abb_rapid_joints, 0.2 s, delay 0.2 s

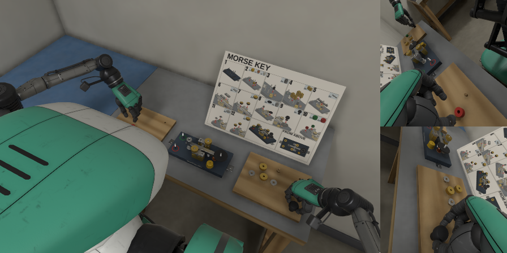R joints 85 90 -97 106 115 -48 -54, 419 -355 47, 0 -1 -100, 56 83 0, 13, tips 15 27 124, 16 66 125, 7 44 66, -10 40 58, -21 40 53. L joints 86 63 -90 82 125 -78 -88, 476 288 79, 0 0 -100, 18 98 0, 17, tips 16 -25 125, 15 -69 125, 7 -44 74, -10 -40 66, -21 -39 59. Torso joints 284. Base. Camera -45 -220 849, 58 28 -77, 44 -90 1
T_ROB_R: MoveAbsJ [85.0,89.9,-96.8,106.3,115.3,-47.9,-54.2], vmax, fine, tool0;
T_ROB_R: g_MoveTo 13.1;
T_ROB_R: Set_thumb [15.0,27.1,123.9];
T_ROB_R: Set_index [15.8,66.5,125.2];
T_ROB_R: Set_middle [6.5,44.0,66.5];
T_ROB_R: Set_ring [-9.7,40.3,58.4];
T_ROB_R: Set_little [-21.2,40.1,53.1];
T_ROB_L: MoveAbsJ [86.5,62.6,-90.0,81.7,124.5,-78.4,-87.7], vmax, fine, tool0;
T_ROB_L: g_MoveTo 16.6;
T_ROB_L: Set_thumb [15.5,-24.9,124.8];
T_ROB_L: Set_index [15.0,-69.0,125.2];
T_ROB_L: Set_middle [6.6,-43.9,73.6];
T_ROB_L: Set_ring [-9.9,-40.1,65.9];
T_ROB_L: Set_little [-21.2,-38.7,59.1];
Set_torso [283.5];
Set_base [0.0,0.0,0.0];

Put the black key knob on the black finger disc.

T_ROB_R: MoveAbsJ [85.7,90.5,-95.6,106.9,115.0,-49.6,-53.1], vmax, fine, tool0;
T_ROB_R: g_MoveTo 0.0;
T_ROB_R: Set_thumb [16.2,40.3,120.5];
T_ROB_R: Set_index [17.3,53.9,121.9];
T_ROB_R: Set_middle [6.6,45.0,62.7];
T_ROB_R: Set_ring [-9.7,41.0,56.8];
T_ROB_R: Set_little [-21.2,41.1,51.1];
T_ROB_L: g_MoveTo 16.7;
T_ROB_L: Set_thumb [15.7,-25.6,124.8];
T_ROB_L: Set_index [15.0,-68.5,125.1];
T_ROB_L: Set_middle [6.4,-44.2,73.6];
T_ROB_L: Set_ring [-9.9,-40.2,65.4];
T_ROB_L: Set_little [-21.1,-38.7,59.1];
Set_base [0.0,-0.2,0.0];
